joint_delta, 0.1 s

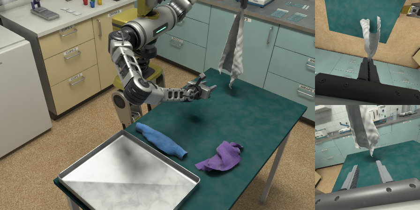R joints 81 39 -117 112 44 13 23, 367 50 153, 8 96 -26, 100 -8 0, 46. L joints 150 41 -117 90 120 -115 -55, 386 277 482, 2 26 -97, -100 9 0, 2. Torso joints 477. Base. Camera 881 -1111 1003, -45 64 -62, 81 58 1

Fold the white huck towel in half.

L500500500500500500500501 B500500500
